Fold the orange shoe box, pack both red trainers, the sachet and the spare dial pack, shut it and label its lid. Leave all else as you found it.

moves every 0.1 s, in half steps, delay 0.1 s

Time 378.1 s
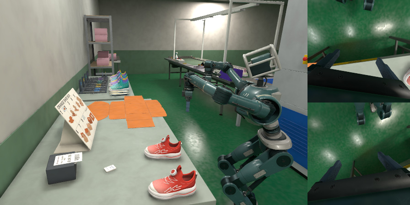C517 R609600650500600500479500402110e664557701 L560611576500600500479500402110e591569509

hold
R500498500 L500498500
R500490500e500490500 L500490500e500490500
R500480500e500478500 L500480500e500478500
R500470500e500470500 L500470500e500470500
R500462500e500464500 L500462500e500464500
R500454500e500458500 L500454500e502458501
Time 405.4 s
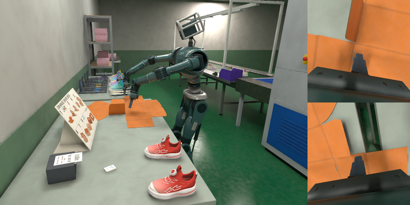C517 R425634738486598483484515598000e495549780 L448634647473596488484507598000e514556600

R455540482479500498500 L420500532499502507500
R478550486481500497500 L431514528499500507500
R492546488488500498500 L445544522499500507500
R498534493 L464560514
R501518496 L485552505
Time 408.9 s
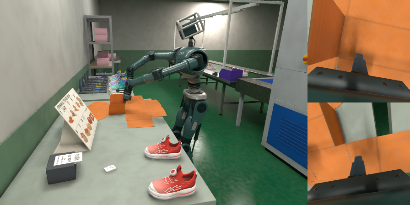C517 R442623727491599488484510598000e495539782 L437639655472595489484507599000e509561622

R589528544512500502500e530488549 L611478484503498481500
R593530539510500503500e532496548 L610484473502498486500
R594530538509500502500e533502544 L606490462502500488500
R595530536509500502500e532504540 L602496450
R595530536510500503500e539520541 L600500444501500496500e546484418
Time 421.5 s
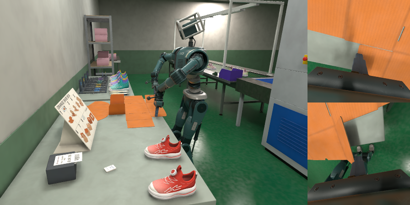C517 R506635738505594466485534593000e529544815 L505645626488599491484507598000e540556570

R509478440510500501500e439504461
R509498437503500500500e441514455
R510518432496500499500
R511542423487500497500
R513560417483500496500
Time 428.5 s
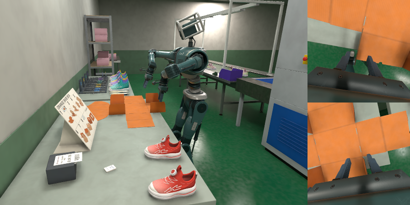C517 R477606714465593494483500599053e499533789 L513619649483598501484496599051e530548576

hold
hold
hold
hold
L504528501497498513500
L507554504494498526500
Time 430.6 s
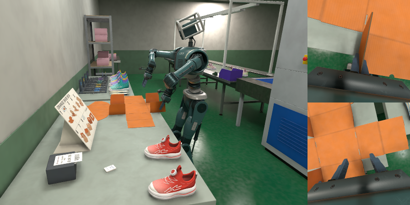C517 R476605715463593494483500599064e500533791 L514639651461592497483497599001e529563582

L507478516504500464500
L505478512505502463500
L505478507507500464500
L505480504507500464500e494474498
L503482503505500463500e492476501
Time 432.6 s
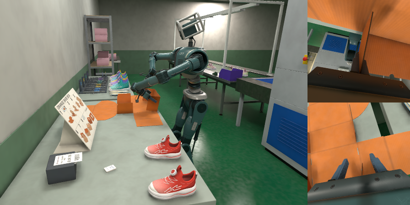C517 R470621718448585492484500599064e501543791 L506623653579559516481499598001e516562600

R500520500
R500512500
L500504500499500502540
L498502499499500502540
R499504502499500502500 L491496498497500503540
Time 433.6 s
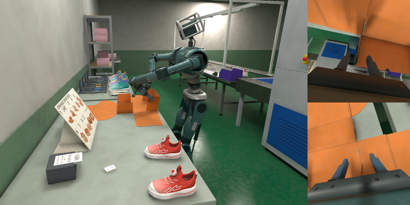C517 R469625718449585491484500599064e501545791 L496616651567573515482496598051e515554597

R479512498e492498488 L416494484497500534500
R486510498 L409504483494500535500
L405510482494498535500
L403514481494498535500
L402514482496498536500
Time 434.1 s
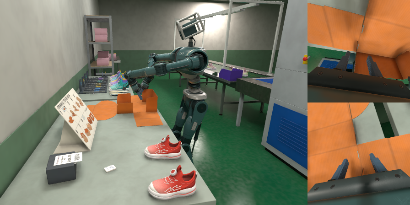C517 R464627717449585491484500599064e499545789 L473614647540591512483494598050e512548600

L402514482496498536500
L403514481496498536500
L403514481494498535500
L408512482494498532500
L444508489498500521500
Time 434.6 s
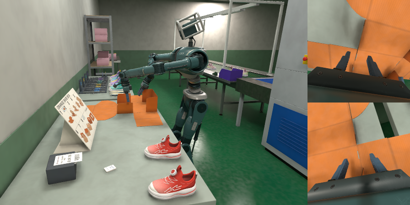C517 R464627717449585491484500599064e499545789 L446618641509599508484493598050e509548608

L480504496
R502504501
hold
hold
hold
L500532500502498501470
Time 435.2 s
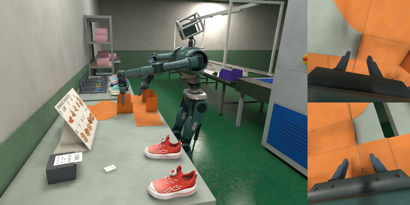C517 R464627717449585491484500599064e499545789 L439618640499600507484493598050e508548611

L499560502504498501500
L497566503504498501500
L497550503
L500528503
L499510502
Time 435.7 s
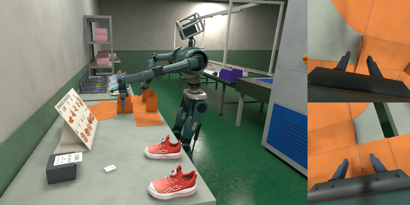C517 R464627717449585491484500599064e499545789 L438631640498599510483490598047e509555614

hold
L500500500500500500471
hold
hold
hold
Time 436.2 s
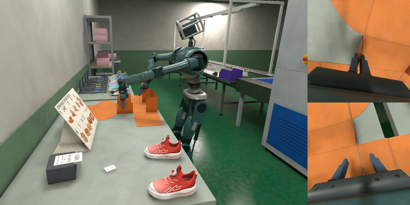C517 R464627717448585491484500599064e499545789 L438632641498600510483490598003e509556615

L500500497502500501500
R499504502 L504494495505500512500
R496506499 L511486493508502525500
R493504499 L516482493510502532500e537476398
R493504499 L519482493511502533500
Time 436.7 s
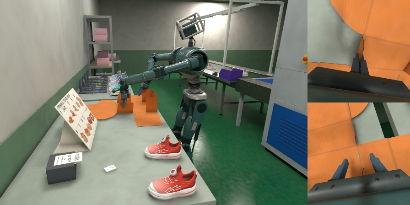C517 R464627717448585491484500599064e499545788 L439630640489598513485485598001e512555604

L519484493513504534500
L521484494513506534500
L521486494513506534500
L521488497513508534500
L522490495510510535500
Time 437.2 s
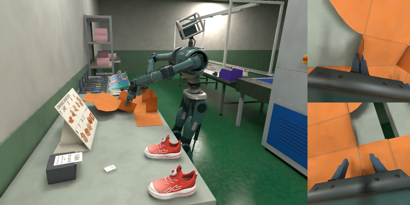C517 R463627717448585491484500599064e499545788 L445626638460588525495470595001e524552583

L524492497510510535500
L524492497510510535500
L524494497508512533500
L524494499506512534500
L524496502504510535500
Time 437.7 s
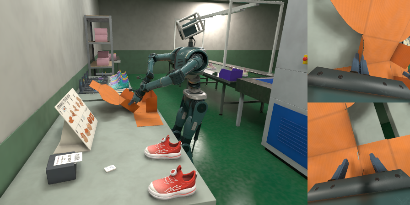C517 R463627717448585491484500599064e499545788 L451623637437568537515463592001e539557571

L525496505501506533500
L523496507498504527500e560564501
L518496510496504523500e562576513
L517498511496504523500e573590528
L522500508496502526500e583596541
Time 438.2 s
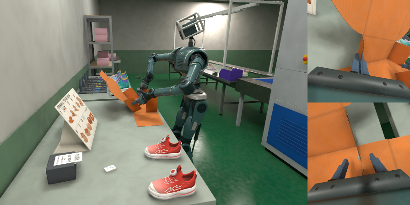C517 R463627717448585491483500599064e499545788 L457622638422548540528470591001e557575570

L523502507496502526500e585588551
L523504504495502530500e584580561
L527506505494502535500e582568567
L530508505495500537500e573552562
L527510505493500536500
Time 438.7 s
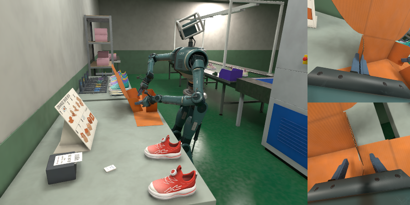C517 R463627717448585491484500599064e499545788 L464622639412527539535482592001e580598585

L526512506493502536500
L525514505494502535500
L517510504496500523500
hold
hold
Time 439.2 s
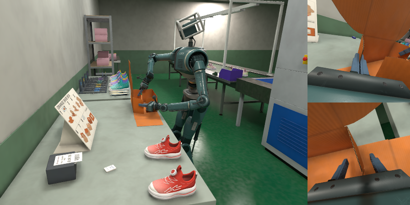C517 R463627717448585491484500599064e499545788 L471625640407500538538499593001e590605595

R500502500500500503466 L500502500
hold
R501502498500500500500
hold
R498502499
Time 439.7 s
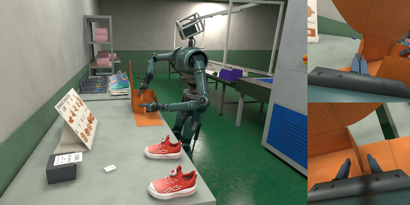C517 R463627717448585492484500599046e499545788 L471625640407500538538499593001e590605595

hold
R500502500499500502484
R500502497
hold
R500502497502500501485
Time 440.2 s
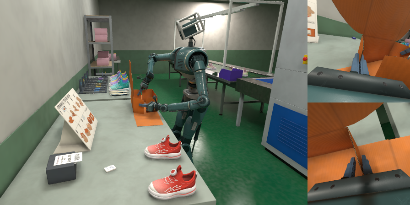C517 R463627717448585491484500599015e499545788 L471625640407500538538499593001e590605595

hold
hold
hold
hold
hold
L503502500498500499525
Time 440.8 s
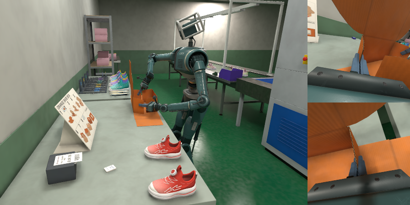C517 R463627716448585491483500599001e499545788 L471625640407500538538499593001e590605595

L511502496
L541496482498500496494e533478470
L566494469496500492500e556462456
L551490470494496482500e555470476
L521486481491492474500
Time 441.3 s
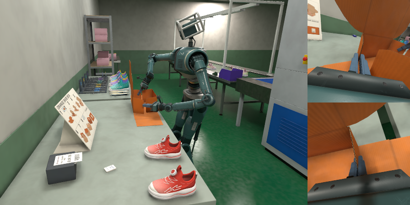C517 R463627716448585491483500599001e499545788 L481625635407507537537499593002e598600590

L506484487489492470500e532512533
L506484487489492467500e524522549
L508484488489492467500e511524552
L507484485489492467500e496522541
L506486484489492467500
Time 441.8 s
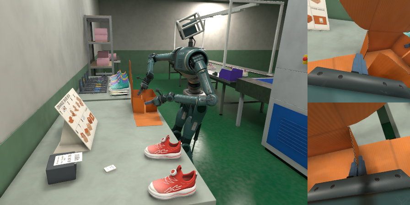C517 R463627717448585492483500599001e499545788 L483620631412537528530498595000e606602598

L504488485489490467500
L499492489492486467500
L495496493495484469500
L490500497496482471500
L487502500497480469500e426516513
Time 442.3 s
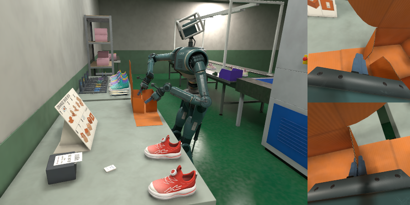C517 R463627717448585492483500599001e499545788 L484618628424564515518498598000e596608605

L486504501499480470500e416492463
L487504500499480470500e415482452
L488504498499480470500e417484477
L487504502499478470500e417486493
L487502502499480470500e419484497
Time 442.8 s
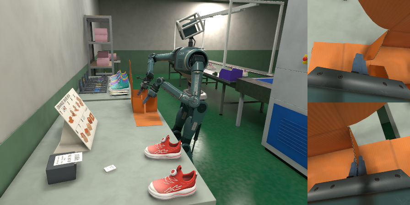C517 R463627717448585492483500599001e499545788 L480619629444583502498497600000e574608601

L486502507499482470500e421480501
L485502530501484472500e415476507
L483500557501488474500e413474516
L482498579501494477500e411468521
L485498582503500481500e420464516
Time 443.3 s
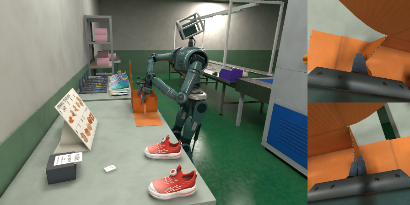C517 R463627717448585492484500599001e499545788 L476619638468594494483500599000e552602602

L506494518503500484500e459458468
L525488445503500487500e499450418
L532486409503500490500e524442394
L535490406503502490500e533434397
L534504408501502490500e545434404
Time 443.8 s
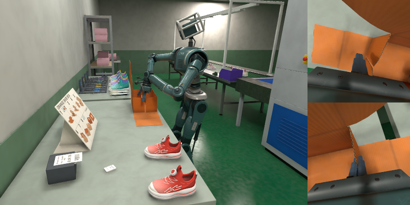C517 R463627717448585492484500599001e499545788 L480616632480598496483501599000e543589590

L532522407500500494500e558450423
L532530407497500497500
L533530405497500497500
L531530405497500497500
L532530407497500497500
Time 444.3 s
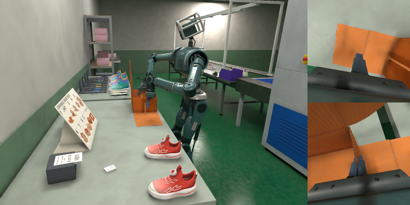C517 R463627717448585492484500599001e499545788 L489623606485599495483503599000e559576570

L533532405497500497500
L532530407497500497500
L532530407495500496500
L530528412
L517516446497500500500
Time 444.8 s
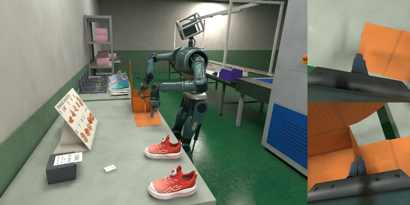C517 R463627717448585492483500599001e499545788 L498631580487599491483506598000e574566561

L506506481
hold
hold
hold
L496540507501500498500
L491574513500502497500
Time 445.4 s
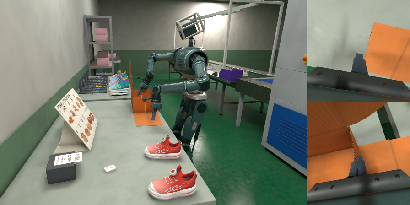C517 R463627717448585492483500599001e499545788 L499633575487599491483507598000e577563560

L494570513
L496546507500500500500
L499522502
hold
hold
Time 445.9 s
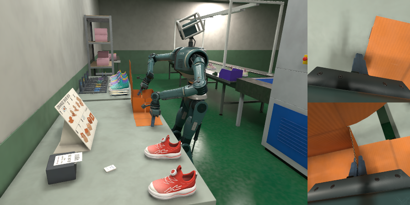C517 R463627717448585492484500599001e499545788 L498646577488599491484507598000e575571563

L498506512
L497504519
L496502523
L497500516
L498490509
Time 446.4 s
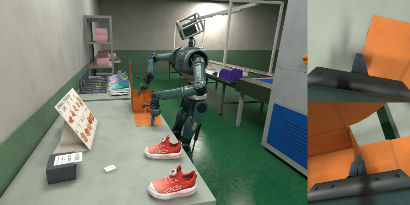C517 R463627717448585492484500599001e499545788 L498645579488599490484508598000e574572564

L499478507504500501500
L498462509512500502500
L497454513519500503500
L494458516522500505500
L496466517523500504500
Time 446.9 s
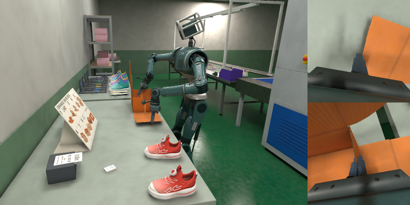C517 R463627717448585492484499599001e499545788 L497637581487599499483499599000e575568562

R500502497499498502500 L497470516523502504500
L497470519525502505500
L495462527530500505500
L493454536537500505500
R501502496 L491458545539500507500
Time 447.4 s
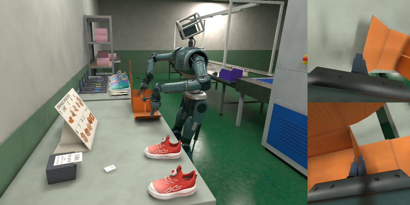C517 R463627717448585492485500599001e499545788 L497628585483596522484475596000e579563560

L490466552539500507500
L489476562537500505500
L490484565532500506500
L492492543520500504500
L497496516
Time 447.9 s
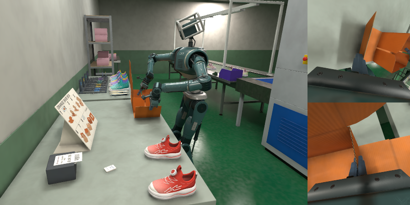C517 R463627717448585492484500599001e499545788 L494621600478583551487445583000e580563560

hold
hold
L493522536507500501500
L489548569514500502500
L489570562
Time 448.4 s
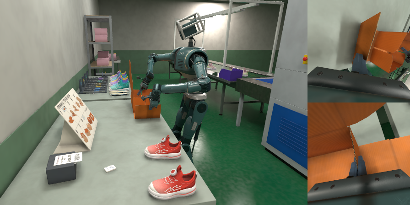C517 R463627717448585492484500599001e499545788 L493623606477580556487441580000e579566561

L495584537
L498588514502500501500
L500580506
L500548506
L498510509
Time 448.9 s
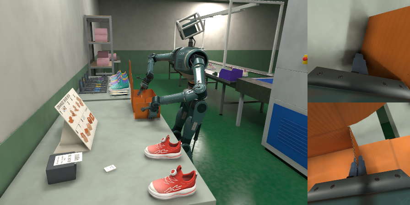C517 R463627717448585492484500599001e499545788 L492644613477578559487438577000e576579568

L498478509
L498450514
L503430524
L510426535500500500514
L505428544497500500500
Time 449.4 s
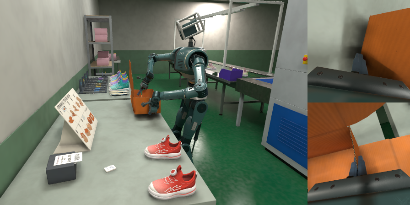C517 R463627717448585492485499599001e499545788 L493633616477578558487439578000e577576566

L495432549497500500527
L491438558497500500500
L488446566496500499523
L488458573494500498500
L488468573493500499520
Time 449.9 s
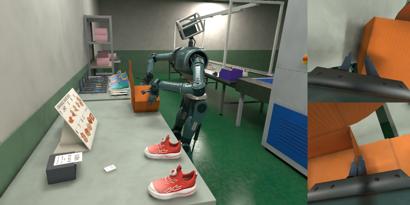C517 R463627717449586493485499599001e499545788 L492616631477580555487442580041e572573565

L489478572491500498500
L488484566491500498519
L488490558488500498500
L490494549487498500519
L492498543487498500500
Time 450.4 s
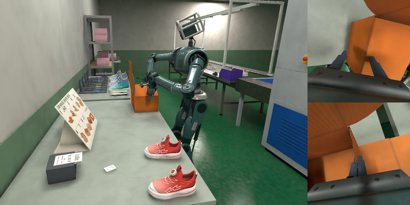C517 R463627717449586492484500599001e498545788 L489612648479586547486450585074e557580573

L493504542486500498519
L492508543480500496500
L491512545475500495500
L494518529475500495500
L498524512477500496500
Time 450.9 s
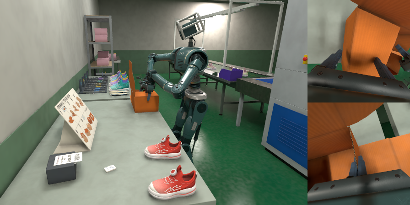C517 R463627717449586492484500599001e498545787 L487614660481593531485466593097e542584584

L500528503477500496500
L499530504477500496500
L499536502475500495500
L500544500475500492500
L501542496481500489500
